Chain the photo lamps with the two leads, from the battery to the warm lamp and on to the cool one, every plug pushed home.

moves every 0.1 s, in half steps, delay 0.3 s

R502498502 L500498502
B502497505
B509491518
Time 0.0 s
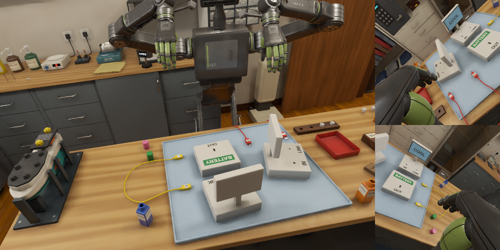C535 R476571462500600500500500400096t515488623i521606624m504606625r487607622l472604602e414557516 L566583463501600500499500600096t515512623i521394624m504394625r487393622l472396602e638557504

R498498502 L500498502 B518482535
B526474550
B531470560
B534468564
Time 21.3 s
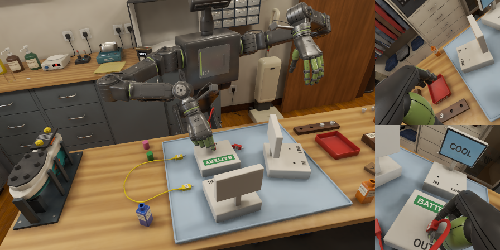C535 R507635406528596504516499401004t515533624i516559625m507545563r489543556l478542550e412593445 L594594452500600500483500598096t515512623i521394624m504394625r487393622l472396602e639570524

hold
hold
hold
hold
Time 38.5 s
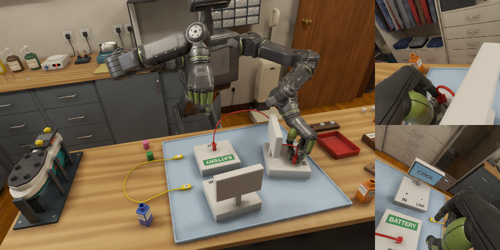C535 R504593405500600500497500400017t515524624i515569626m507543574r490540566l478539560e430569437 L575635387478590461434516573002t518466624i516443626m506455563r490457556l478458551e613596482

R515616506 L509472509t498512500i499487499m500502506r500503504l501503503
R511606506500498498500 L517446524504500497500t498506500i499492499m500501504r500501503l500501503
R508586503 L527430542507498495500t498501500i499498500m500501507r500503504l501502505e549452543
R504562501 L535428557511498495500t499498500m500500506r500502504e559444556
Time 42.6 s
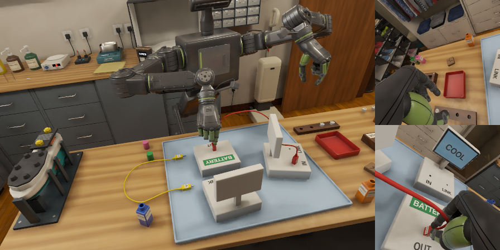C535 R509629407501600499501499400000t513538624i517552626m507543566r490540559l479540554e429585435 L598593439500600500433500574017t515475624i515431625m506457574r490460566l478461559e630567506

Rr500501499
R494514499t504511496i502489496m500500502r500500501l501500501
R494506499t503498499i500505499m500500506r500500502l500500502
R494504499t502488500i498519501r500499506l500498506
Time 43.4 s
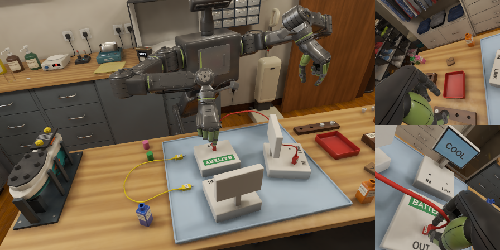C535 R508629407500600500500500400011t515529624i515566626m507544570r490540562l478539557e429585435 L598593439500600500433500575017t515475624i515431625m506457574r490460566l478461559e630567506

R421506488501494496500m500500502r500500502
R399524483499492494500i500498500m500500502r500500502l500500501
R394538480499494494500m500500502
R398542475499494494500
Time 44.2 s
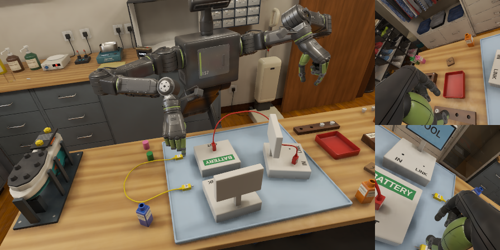C535 R475635400508600499509499400017t515525624i515569625m506543574r490540566l479539559e400590457 L598592439500600500433500574017t515475624i515431625m506457574r490460566l478461559e630567507

R529476417500494486500
R536484412502492484500
R529504415506490485500
R515530431506490487500
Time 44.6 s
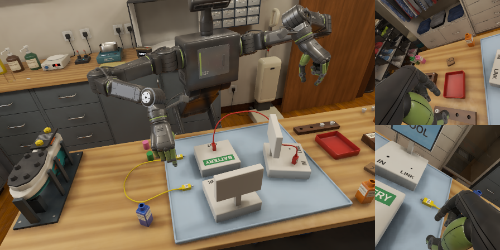C535 R476632387517599499513497401017t515525624i515569625m506543574r490540566l479539559e402589455 L598593439500600500433500574017t515475624i515431625m506457574r490460566l478461559e630567507

R504550450503492490500
R498550471503496494500
R498536488
R499520496
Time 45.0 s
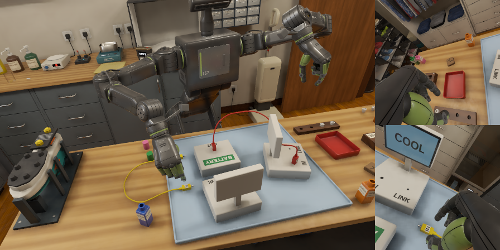C535 R481638372527596505520500402017t515525624i515569625m506543574r490540566l479539559e409591448 L598593439500600500433500574017t515475624i515431625m506457574r490460566l478461559e630567507

R499508496500500500500
R499504496
hold
hold
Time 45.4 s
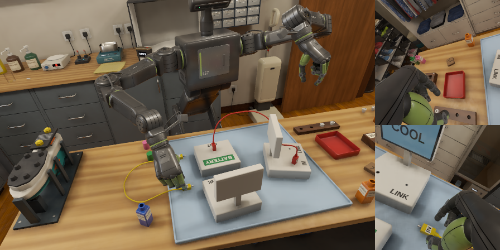C535 R481641372527596506521500402017t515525624i515569625m506543574r490540566l479539559e410593447 L598592439500600500433500574017t515475624i515431625m506457574r490460566l478461559e630567507

hold
R497504496
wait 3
R499516496
R499526496
R499530496
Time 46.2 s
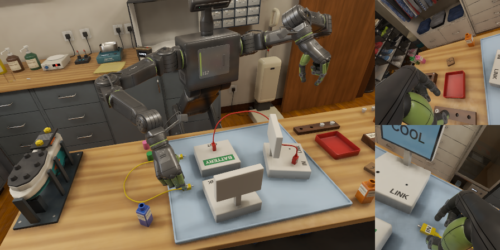C535 R481641372527596505521500402017t515525624i515569625m506543574r490540566l479539559e410593447 L598593439500600500433500574017t515475624i515431625m506457574r490460566l478461559e630567507

R499528496
R499524496
R499520496
R499518496
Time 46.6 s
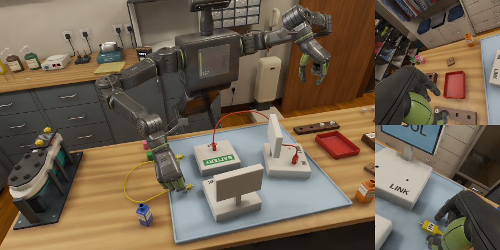C535 R480646372527596505521500402017t515525624i515569625m506543574r490540566l479539559e410594447 L598593439500600500433500574017t515475624i515431625m506457574r490460566l478461559e630567507

R499518496502500500500
Rt500500501
Rt500505499i501494499m500500499
R501516496t501512497i502487497m500500497r500500497l500500498
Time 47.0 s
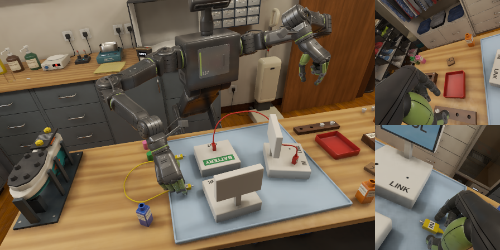C535 R480646372527596505520500402017t515525624i515569625m506543574r490540566l479539559e410595447 L598592439500600500433500574017t515475624i515431625m506457574r490460566l478461559e630567507

R501512496t502519495i503482495l501500497
R499508496t501517496i502487496m500500497r500500497
R499504496t500511497m500500497r500500497l501501497
Rm500500497r500500497
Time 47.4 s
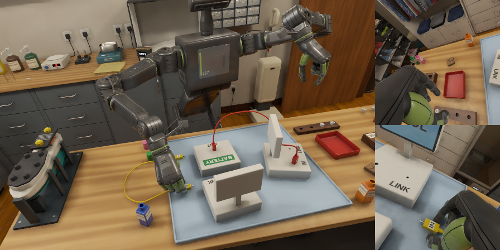C535 R481647372527596506520500402004t516532622i517559623m506543571r490540563l479539557e411595447 L598593439500600500433500574017t515475624i515431625m506457574r490460566l478461559e630567507

Rt500511497i501490497m500500497r500500497l500500498
Rt500506499i500494499m500500497r500500497l500500498
Rt499501500i499498500m500500497l500500498
Rm500500497r500501498l500501498
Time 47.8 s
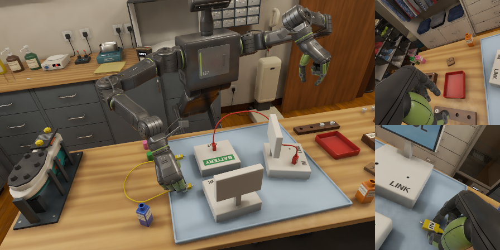C535 R481647372527596506521500402004t516533623i517560624m506543568r490540560l479540554e410595447 L598593439500600500433500574017t515475624i515431625m506457574r490460566l478461559e630567507

Rt500504499i500496498l500501498
Rt500506499i501494498m500501498r499501498
R499502496t501509498i502491497r499501499l500501499
R499488494500500502500t501510497i502490497
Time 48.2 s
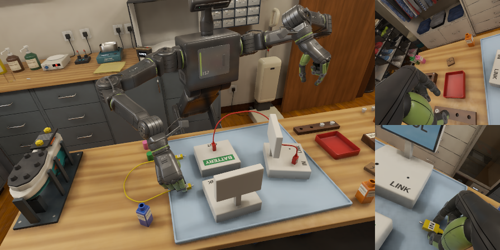C535 R481646372527596506521500402005t516532623i516560624m506544565r491541558l479541552e410595447 L598592439500600500433500574017t515475624i515431625m506457574r490460566l478461559e630567507

R499468492499500506500t500508498i501492498m500501499r500502499
R503456490496498516500t500503499i500497499
R508454487492498527500t500502499i500498499
R512464481491498541500
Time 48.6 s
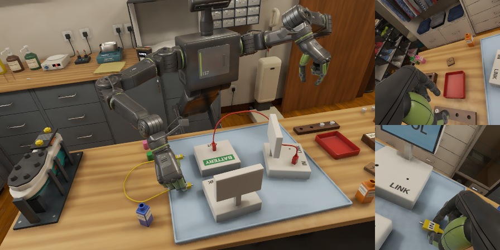C535 R481643372525597505520500402005t516533623i516560624m506545563r490542557l478542551e410593447 L598593439500600500433500574017t515475624i515431625m506457574r490460566l478461559e630567507

R515474476489496553500t500505499i500495499m500500501e553462463
R523482475489496557500t501506499i501493499e568460458
R531488478489496553500t501508498i501492498e574466461
R534502484490496545500t501509498i502490497e573474467
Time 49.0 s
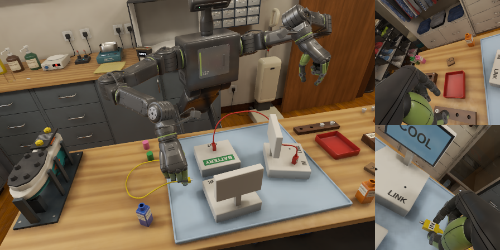C535 R482633368491600497523499403006t515532623i516561624m506545563r490543556l478542551e419588440 L598592439500600500433500575017t515475624i515431625m506457574r490460566l478461559e630566507

R534512488492496533500t501508498i501492497m500500499e564484474
R525522493495498520500t500504499i500496499
R515528496499498508500
R506522497m500500501
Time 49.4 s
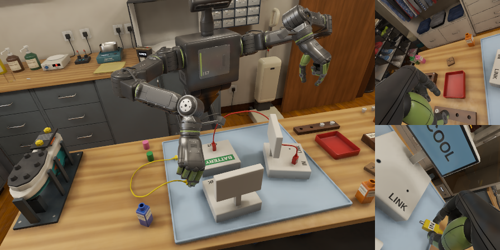C535 R488632365463592490525500403005t516532623i516560624m506545563r490543556l478542551e434584433 L599593439500600500433500574017t515475624i515431625m506457574r490460566l478461559e630567507

Rt500505499i501494498
hold
hold
hold
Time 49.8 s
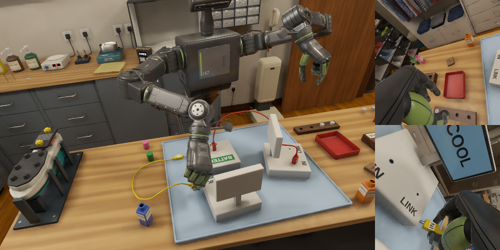C535 R490636365460591489526500403006t516532624i516560624m507545563r490543556l478542551e437585432 L598592439500600500433500574017t515475624i515431625m506457574r490460566l478461559e630566507

hold
R501504496
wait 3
R504500497499500504500t500505499i500496499r500500501
R508498499499500508500t500504499i500497499m500499501l501499501
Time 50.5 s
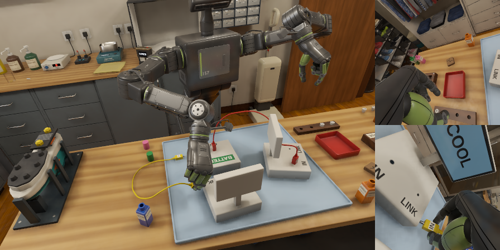C535 R490636365460591489526500403006t515532624i516560624m507545563r490543556l478542551e437585432 L598593439500600500433500574017t515475624i515431625m506457574r490460566l478461559e630567507

R510496499t500503500i500498500m500499502r500499502l501499502
R510494497500500498500t500502500m500499503r500499502
R508494497503500492500m500500503r500499502l500500502
R504496499504500488500t500503499i500496499
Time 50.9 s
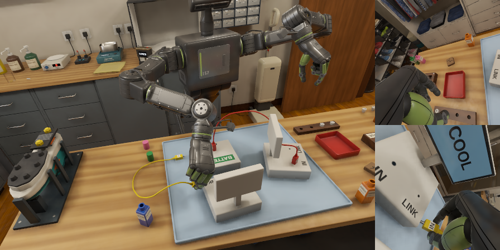C535 R492634366457589489526500403006t515532624i516561625m507544565r490542558l479541553e439584431 L598593439500600500433500574017t515475624i515431625m506457574r490460566l478461559e630567507

R502498496504500486500t501504499i501496499r500500501
R502498496504500486500m500500501
R502498496504500488500
R504500499504500488500
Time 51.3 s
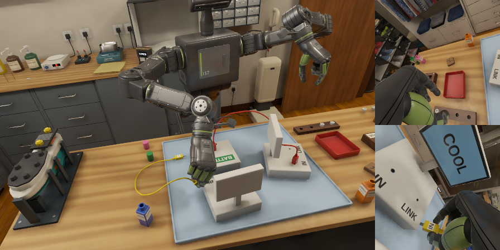C535 R493633366464593490526500403006t515532624i516561625m507544567r490542559l478541554e437584432 L598592439500600500433500574017t515475624i515431625m506457574r490460566l478461559e630567507

R504500499504500486500
R504500497504500486500
R502500496504500488500
R504500497504500488500
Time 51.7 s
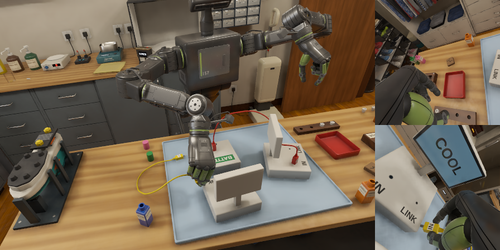C535 R494632367474596493526500403006t515532624i516561625m507544568r490542560l478541554e435584433 L598593439500600500433500574017t515475624i515431625m506457574r490460566l478461559e630567507

R504500499504500488500
R504502497504502486500
R504502497504500486500
R502502496504500488500
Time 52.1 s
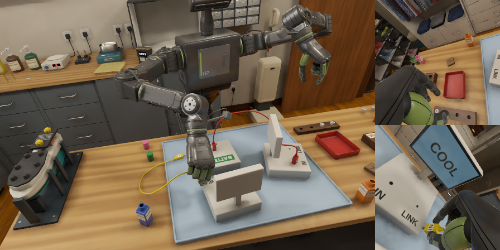C535 R495631367481598495526500403006t515532624i516561625m507544568r490542560l478541554e433585433 L598593439500600500433500574017t515475624i515431625m506457574r490460566l478461559e630567507

R504502497504500488500
R504502499504500486500
R504504499504500486500
R504504497504500488500
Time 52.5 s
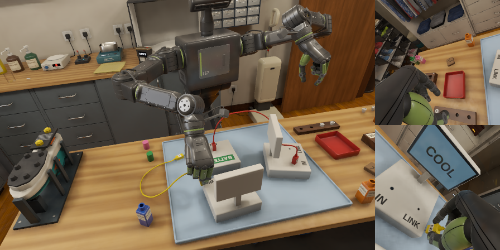C535 R497631367492600498526500403006t515532624i516561625m507544568r490542560l478541554e431586434 L598593439500600500433500574017t515475624i515431625m506457574r490460566l478461559e630567507

R504504497504500488500
R502504496503500490500
Rt500502500i500499500r500499501l501499501
R499504496
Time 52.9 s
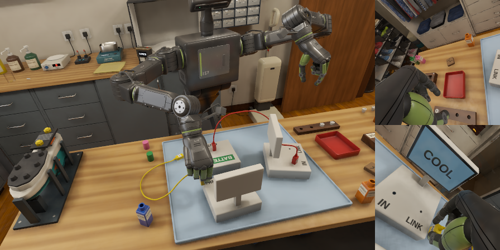C535 R498631367500600499526499403002t516534624i516558624m507544568r490542560l478541554e429587435 L598592439500600500433500574017t515475624i515431625m506457574r490460566l478461559e630567507

Rt499501501i499500501m499500507r500499506l500499505
Rt499502501i499499501l500499505
Rt500503501i500498501m500500505
Rt500505500i500496500
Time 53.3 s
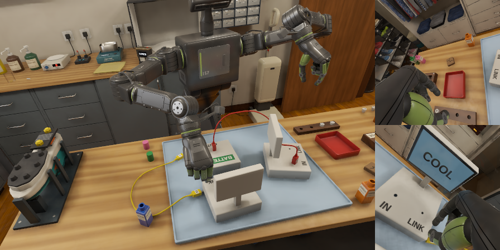C535 R498631368502600500525500403000t516536624i516557625m506544569r490541562l479540556e429587435 L598593439500600500433500574017t515475624i515431625m506457574r490460566l478461559e630567507

Rt500505500i501495500
Rt500505500i501495500
Rt500508497i501492497m500500499r500500499l500500499
Rt502518493i503482493m500500497r500500497l501500497
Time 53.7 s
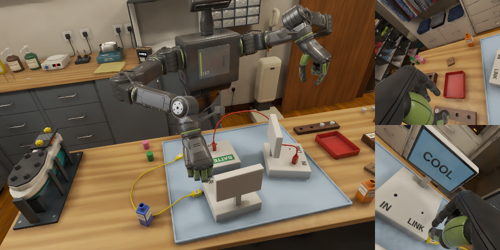C535 R498631368501600500525500403000t515540625i516554626m506544574r490541566l479539560e429587435 L598593439500600500433500574017t515475624i515431625m506457574r490460566l478461559e630567507

Rt501513495i502488495
Rt501509497i502491497
R499502496t500499499i500501499m500500501r500500501l500500501
Rt500486500i499513500m500500502r500500502
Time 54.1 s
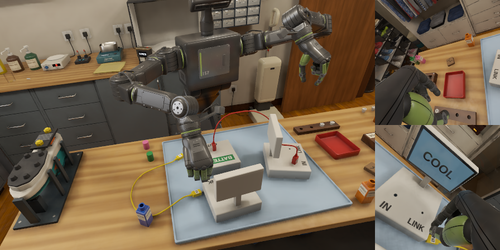C535 R498631368501600500525500403000t515542624i517552625m506544571r490541563l479539557e429587435 L598593439500600500433500574017t515475624i515431625m506457574r490460566l478461559e630567507

Rt500482500i498518500m500500503l500500502
R499494496r500500502
R497476496i499508500l500500501
R493468493501498496500
R487474492502496488500
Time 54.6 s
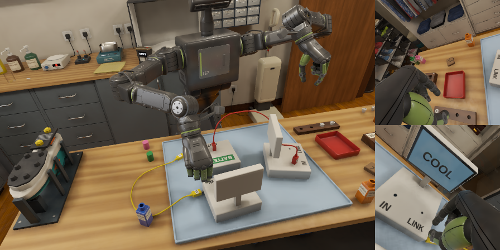C535 R498631368501600500525500403011t515529624i516566625m506544574r490540565l479539559e429587435 L598593439500600500433500574017t515475624i515431625m506457574r490460566l478461559e630567507

R475496489507494479500
R462530485512490469500t500501500 L497502496
R456554484513488465500
R464562485510492471500
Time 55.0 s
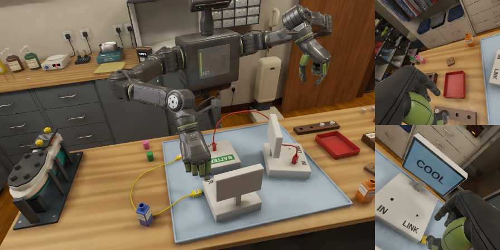C535 R496625367510599502528499404018t515524624i515570625m506544574r490540566l479539559e425587437 L598593439500600500433500574017t515475624i515431625m506457574r490460566l478461559e630567507

R477556487506494483500
R491544491503496492500
R497530494
R499516496
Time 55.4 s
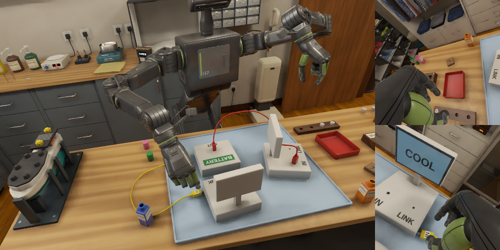C535 R489635365529595510534500406017t515525624i515570625m506544574r490540566l479539559e419595440 L598592439500600500433500574017t515475624i515431625m506457574r490460566l478461559e630567507

hold
hold
hold
R499516494
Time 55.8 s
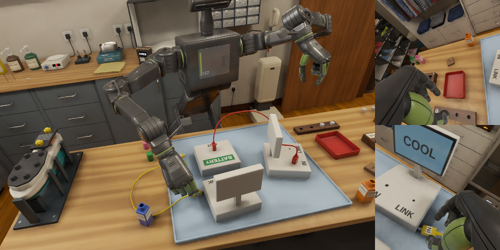C535 R489640365531595511536500407017t515525624i515570625m506544574r490540566l479539559e419596441 L598593439500600500433500574017t515475624i515431625m506457574r490460566l478461559e630567507

R501526494
R501532496
R499530496500498500500
R499526494
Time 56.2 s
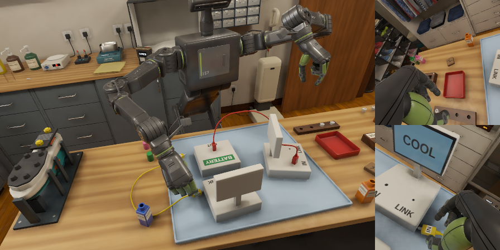C535 R489641365530595511535500406017t515525624i515570625m506544574r490540566l479539559e419597440 L598593439500600500433500574017t515475624i515431625m506457574r490460566l478461559e630567507

R499520494
hold
R497514496502500500500
hold
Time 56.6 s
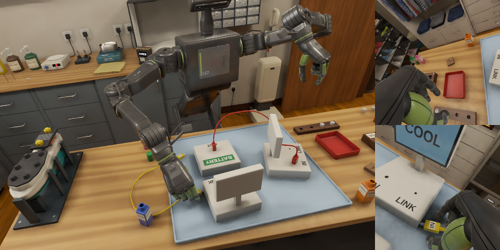C535 R489646365531595511536499407018t515524624i515570625m506544574r490540566l479539559e420599440 L598593439500600500433500574017t515475624i515431625m506457574r490460566l478461559e630567507

hold
R499510494t500504500i500496500
R499508494
Ri500495500
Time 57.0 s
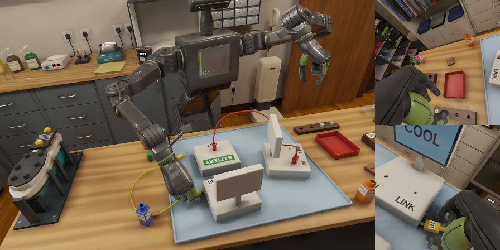C535 R489646365531594512536500407017t515525624i515570625m506544574r490540566l479539559e420599440 L598593439500600500433500574017t515475624i515431625m506457574r490460566l478461559e630567507

Rt499504500i500495500
Rt499504500i500495500
Rt499504500i500494500
Rt499505500i500494500
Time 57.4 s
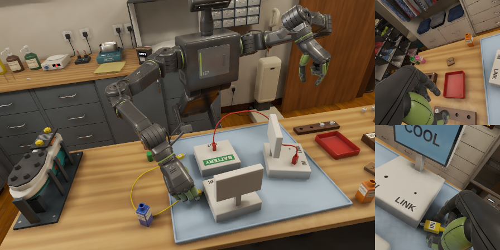C535 R489646365531594512536500407012t516527624i515564626m506544574r490540566l479539559e420599440 L598593439500600500433500574017t515475624i515431625m506457574r490460566l478461559e630567507

Rt500505500i501494500
Rt500506500i501494500
Rt500506498i501495498
Rt500513496i502489496m500500497r500500498l500501498
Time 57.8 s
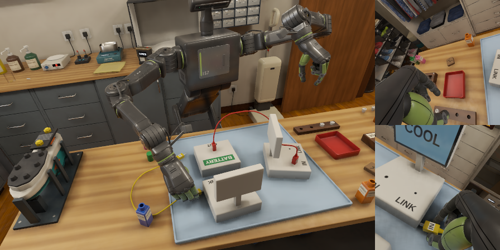C535 R489646365531594512536500407007t516529625i516559626m506544574r490540566l479539559e420599440 L598592439500600500433500574017t515475624i515431625m506457574r490460566l478461559e630567507

Rt501519493i503484493r500500497l501500497
R499508494t501519494m500500497l501500497
Rt501519494i503483493m500500497r500500497l501500498
Ri502483493m500500497r500500497l500500498
